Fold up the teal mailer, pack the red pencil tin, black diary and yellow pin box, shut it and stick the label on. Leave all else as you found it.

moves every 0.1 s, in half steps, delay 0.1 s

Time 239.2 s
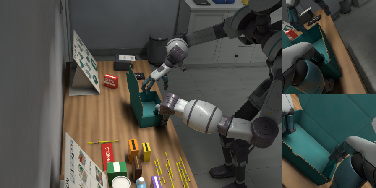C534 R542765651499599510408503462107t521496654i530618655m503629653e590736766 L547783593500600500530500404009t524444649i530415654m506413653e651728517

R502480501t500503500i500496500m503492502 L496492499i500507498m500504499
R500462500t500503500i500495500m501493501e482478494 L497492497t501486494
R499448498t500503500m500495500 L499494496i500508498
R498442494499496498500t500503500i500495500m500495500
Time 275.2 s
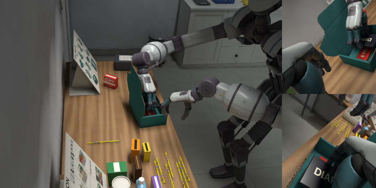C534 R529770621501600498528498404074t521508653i529602655m505603655e575730740 L558742562492600503594509468064t521484653i529401655m505400655e687696494

R500536500
R500526500
R500514500
hold
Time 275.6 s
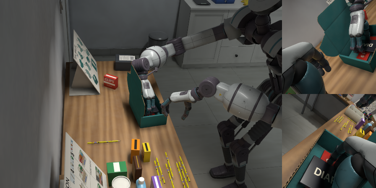C534 R528778621500600498528498404074t521508653i529602655m505603655e577734739 L558741562492600503594509468064t521484653i529401655m505400655e687696494

hold
hold
R500500500t501514500i500492500m500496500 L492502492500498500500t500503500i501496500m500496500
Rt499500500i500499500m500499500 L481502482500494500500t500507500i501492500m500493500
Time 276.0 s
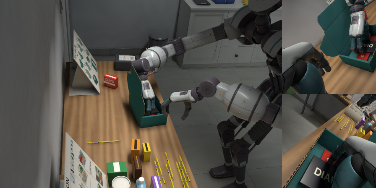C534 R528779621500600498528498404075t521508653i529602655m505604655e577734739 L558742561491600503595509469065t521485653i529400655m505399655e687696494

Rt500499500i500501500m500501500 L472502474499490498500t500510500i500490500m501490500
L466502468499488498500t500511500i500489500m501489500
Rt501500500i500501500m500501500 L461502463499486498500t500511500i500489500m500489500
R500494500i500501500m500501500 L457502462500484500500t500511500i500489500m500489500
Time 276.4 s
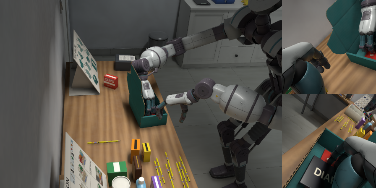C534 R528779621500600498528498404078t521506653i530604655m505605655e577734739 L552742556493600502597508476087t521495653i530388655m506388655e684697495

R502474499t500496500i500505500m500505500e493484504 L452502461500482500500i500493500
R502450501t500494500i500508500m500507500e488474507 L452504461499482498500
R502434501t500497500 L451502463499482498500
R505430509500502500500t500501500 L449502464498482499500
